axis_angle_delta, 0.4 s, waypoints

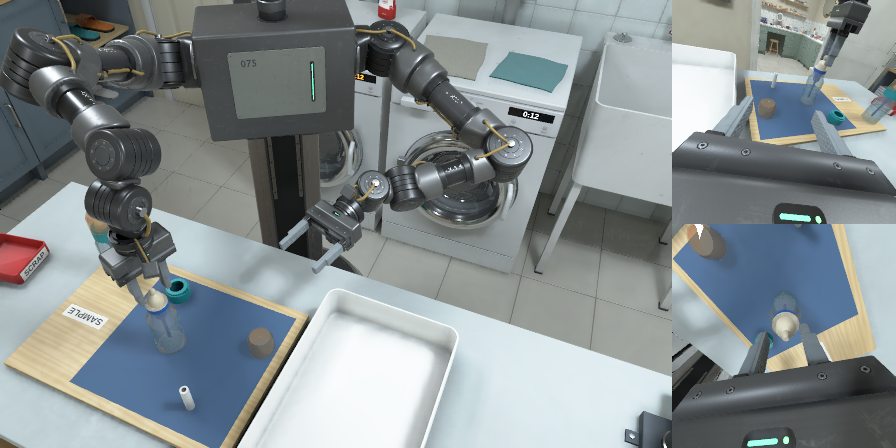R 596 -266 175, 0 0 -100, 64 -77 0, 43. L 525 7 148, 62 -77 -17, -78 -63 0, 82. Base. Camera 1243 -16 920, -71 9 -69, 14 99 -1

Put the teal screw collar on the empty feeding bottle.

right position: -8.1 0.3 1.2; rotation: 0.01 0.01 1.00 9.4
left position: 0.0 0.0 0.0
base: 0.0 0.0 0.0
